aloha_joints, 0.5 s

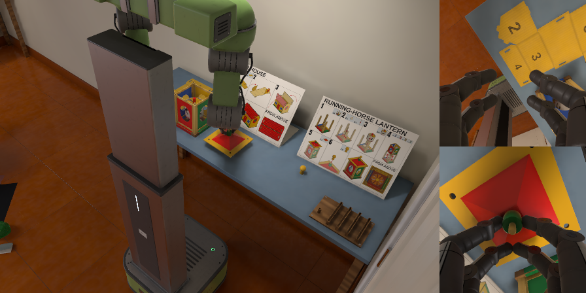R joints -33 -21 58 48 149 101 33, 393 7 87, 1 0 -100, -85 52 -1, 19, tips 19 -17 147, 18 18 147, -18 7 143, -18 -8 144. L joints 50 -20 76 56 120 147 -143, 337 505 282, 0 0 -100, 84 -55 0, 39, tips 18 28 146, 18 -27 147, -18 -27 147, -18 27 147. Torso joints 848. Base. Camera -667 -729 1160, 59 44 -68, 62 -78 4
[0.876, -0.341, 1.321, 0.982, 2.098, 2.574, -2.498, 0.31, 0.018, 0.028, 0.146, 0.018, -0.027, 0.147, -0.018, -0.027, 0.147, -0.018, 0.027, 0.147, -0.579, -0.366, 1.007, 0.835, 2.593, 1.765, 0.579, 0.15, 0.019, -0.017, 0.147, 0.018, 0.018, 0.147, -0.018, 0.007, 0.143, -0.018, -0.008, 0.144, 0.848, 0.000, 0.000, 0.000]

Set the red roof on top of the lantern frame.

[0.876, -0.340, 1.320, 0.982, 2.098, 2.574, -2.498, 0.31, 0.018, 0.028, 0.146, 0.018, -0.028, 0.147, -0.018, -0.028, 0.147, -0.018, 0.028, 0.147, -0.579, -0.397, 1.063, 0.859, 2.558, 1.839, 0.545, 0.04, 0.019, -0.015, 0.146, 0.018, 0.014, 0.146, -0.018, 0.014, 0.146, -0.018, -0.015, 0.146, 0.848, 0.000, 0.000, 0.000]
